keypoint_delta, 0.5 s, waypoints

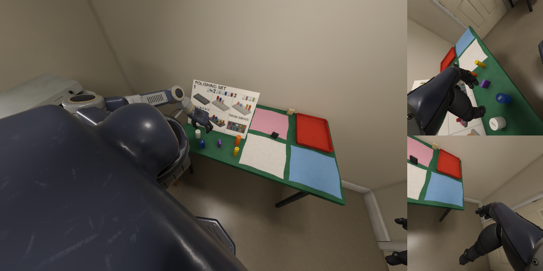R 485 427 0, 0 100 0, 79 0 62, 96, tips 15 -12 123, 21 106 124, 4 106 125, -13 107 122, -28 104 102. L -10 560 482, 7 98 19, -94 0 35, 50, tips 15 -14 124, 24 -79 126, 7 -79 125, -10 -41 66, -22 -39 60. Base. Head 52 52. Camera 737, 0 79 61, 100 0 0

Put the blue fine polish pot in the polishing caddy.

R500500500500499500500499500 L501623499506499499498499504t500500500i500499499m500500500l500500500 B500500500
